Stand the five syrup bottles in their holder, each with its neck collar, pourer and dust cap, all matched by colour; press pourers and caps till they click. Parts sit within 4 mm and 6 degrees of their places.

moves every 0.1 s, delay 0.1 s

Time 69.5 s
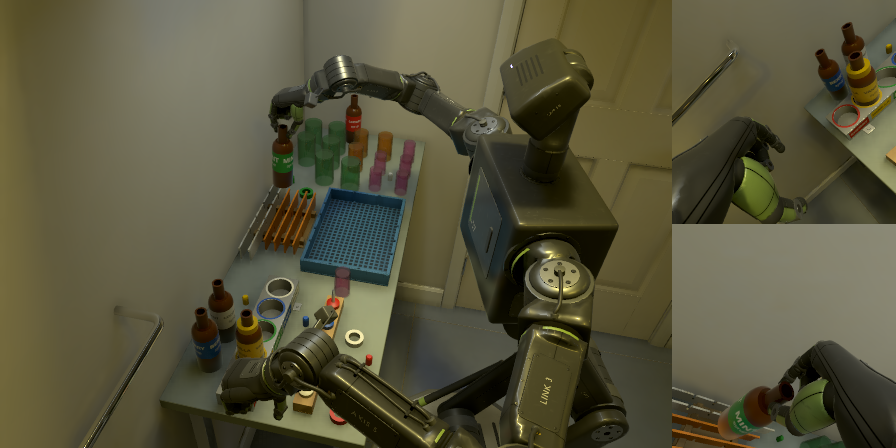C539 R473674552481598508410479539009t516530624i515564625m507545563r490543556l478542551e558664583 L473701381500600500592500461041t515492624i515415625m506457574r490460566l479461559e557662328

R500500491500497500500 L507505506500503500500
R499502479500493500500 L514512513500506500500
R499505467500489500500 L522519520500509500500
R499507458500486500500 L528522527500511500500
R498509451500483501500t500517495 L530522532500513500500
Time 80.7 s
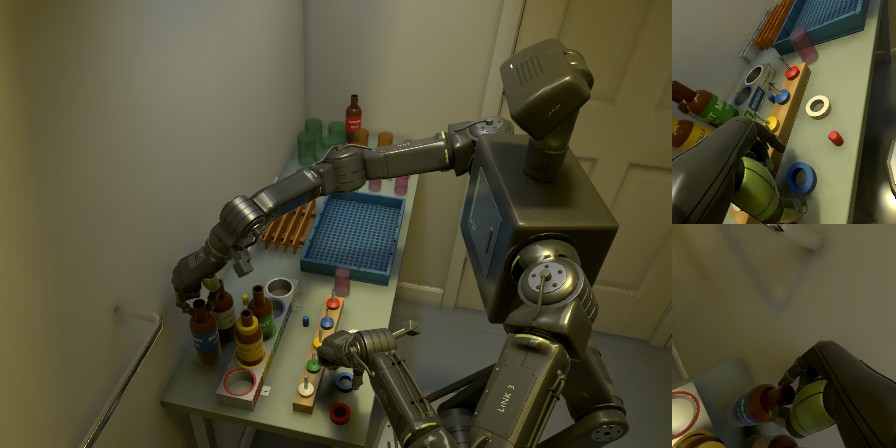C539 R438706438500600500405500470009t515530624i515563625m506544569r490540561l479540555e509671506 L510742427500600500553500415041t515492624i515415625m506457574r490460566l479461559e550682337

R503447502t501513497i502488497m500500497l500500498e498477495
R505448505499499500500t501514496i502486496m500500497r500501497l500501498e497475498
R510449509499498500500t502516495i503485495m500500497l500501498
R514450514500497500500r499501498
R520456520500496500500t501517495i502483495m500501498r499501499l500501499
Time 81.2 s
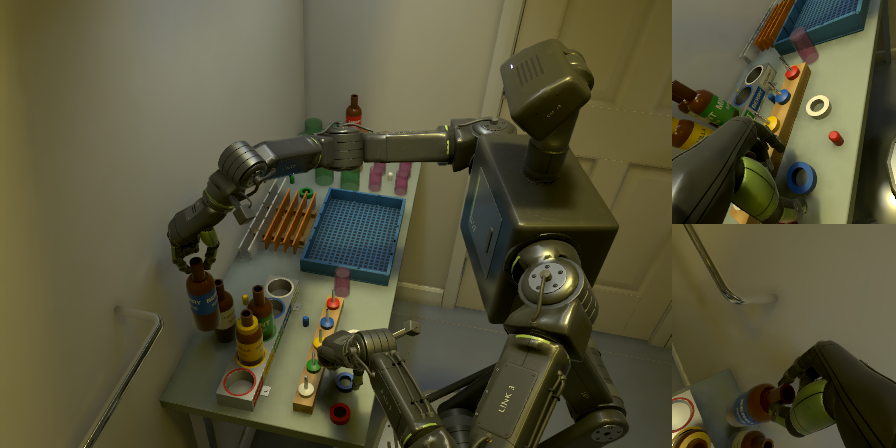C539 R441679441499600499405499468008t515530624i516563625m506544564r491541557l479541552e508658507 L510742427500600500553500415041t515492624i515415625m506457574r490460566l479461559e550682337

R526462524500494500500
R531473530500492499500
R534484535500491499500t502517495i503483494r500502499e504505538
R534497538500489499500e507514542
R532508537500488499500e510519541
